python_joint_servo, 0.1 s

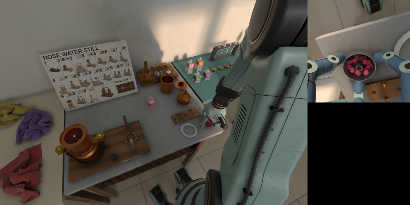R joints 48 13 134 19 27 -99, 206 -252 21, 1 0 -100, 82 57 1, 57, tips 0 -35 147, 32 19 147, -32 19 147. Torso joints 184. Base. Camera 43 170 627, 53 -33 -78, -52 -85 0
arm.servo_j([0.833, 0.223, 2.342, 0.330, 0.464, -1.731])
arm.gripper.move(0.057)
arm.move_thumb(0.000, -0.035, 0.147)
arm.move_index(0.032, 0.019, 0.147)
arm.move_middle(-0.032, 0.019, 0.147)
torso.move(0.184)
base.move(0.000, 0.000, 0.000)

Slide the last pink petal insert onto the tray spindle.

arm.gripper.move(0.040)
arm.move_thumb(0.000, -0.029, 0.146)
arm.move_index(0.025, 0.014, 0.145)
arm.move_middle(-0.025, 0.014, 0.145)
